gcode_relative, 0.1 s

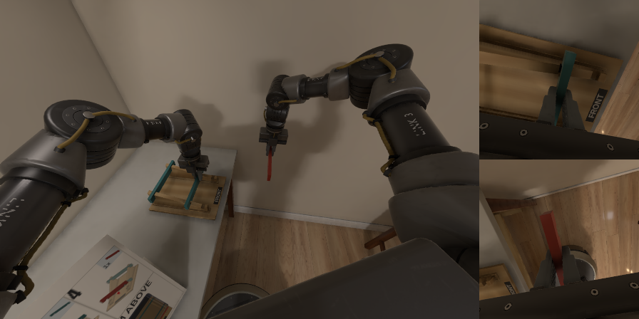R 600 -301 142, 0 0 -100, -42 -91 0, 11. L 606 31 76, 0 1 -100, -41 -91 -1, 11. Base. Camera 129 -23 633, 68 -19 -71, -28 -96 0

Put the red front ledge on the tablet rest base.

T1 G91 G1 X0.0 Y0.0 Z0.0 A0.0 B0.0 C0.0 S0.0
T2 G91 G1 X0.0 Y-0.1 Z-1.7 A0.0 B0.0 C0.0 S0.2
